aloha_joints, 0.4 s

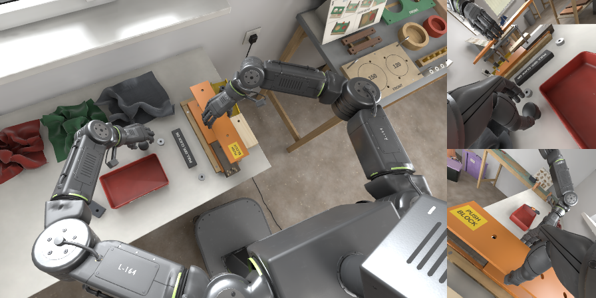R joints 80 21 -88 81 111 -63 -48, 494 32 147, -9 -2 -100, -18 98 0, 64, tips 13 0 105, 18 77 105, 3 77 105, -10 76 102, -23 74 92. L joints 78 56 -103 74 131 -55 -84, 524 295 58, 0 0 -100, -13 99 0, 39, tips 13 -14 105, 17 -67 106, 3 -65 106, -11 -62 102, -23 -64 92. Torso joints 790. Base. Camera 244 231 866, 20 -23 -95, -36 -92 15
[1.370, 0.982, -1.803, 1.299, 2.281, -0.966, -1.474, 0.49, 0.013, -0.014, 0.105, 0.017, -0.067, 0.106, 0.003, -0.065, 0.106, -0.011, -0.062, 0.102, -0.023, -0.064, 0.092, 1.388, 0.373, -1.540, 1.406, 1.933, -1.093, -0.832, 0.80, 0.013, 0.000, 0.105, 0.018, 0.077, 0.105, 0.003, 0.077, 0.105, -0.010, 0.076, 0.102, -0.023, 0.074, 0.092, 0.790, 0.000, 0.000, 0.000]

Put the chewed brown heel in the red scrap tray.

[1.493, 1.109, -1.877, 1.729, 2.106, -0.841, -1.175, 0.94, 0.013, 0.005, 0.105, 0.017, -0.085, 0.106, 0.004, -0.083, 0.106, -0.011, -0.083, 0.102, -0.023, -0.084, 0.089, 1.389, 0.588, -1.496, 1.413, 2.015, -1.218, -1.018, 0.61, 0.013, 0.036, 0.101, 0.017, 0.058, 0.105, 0.003, 0.066, 0.104, -0.011, 0.071, 0.102, -0.023, 0.074, 0.092, 0.789, 0.000, 0.000, 0.000]
